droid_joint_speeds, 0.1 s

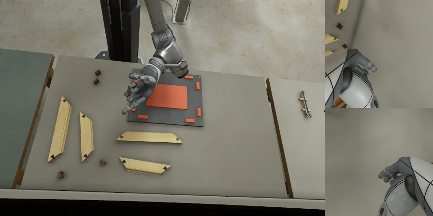R joints 38 23 -35 131 -12 -59 140, 608 -10 558, 44 88 17, 89 -45 2, 104, tips 9 -10 133, 25 112 135, 7 113 135, -11 113 131. L joints 0 23 45 112 -107 55 -51, 547 516 410, 81 -20 55, -57 -10 81, 73, tips 9 10 133, 16 -112 134, 6 -47 80, -11 -43 72. Torso joints 884. Base. Camera 772 671 955, -40 -9 -91, -49 86 14

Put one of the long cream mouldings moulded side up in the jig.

[-0.02, 0.00, 0.00, 0.00, -0.01, 0.01, 0.00, 0.00, 0.000, 0.000, 0.000, 0.000, 0.000, 0.000, 0.000, 0.000, 0.000, 0.000, 0.000, 0.000, 0.22, 0.06, -0.53, -0.16, -0.41, 0.04, 1.63, 0.29, 0.000, 0.000, 0.000, 0.000, 0.000, 0.000, 0.000, 0.000, 0.000, 0.000, 0.000, 0.000, 0.006, 0.000, 0.000, 0.00]
